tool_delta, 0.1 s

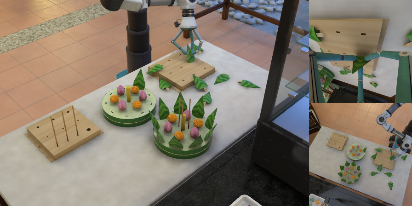R 164 1014 1634, 4 89 -45, 97 6 22, 26, tips 0 -19 167, 17 10 167, -17 10 168. Base. Camera 1056, -1 62 78, 100 1 0

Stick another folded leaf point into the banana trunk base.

R498497499511495500499t500500500i500499500m500500500 B500500500
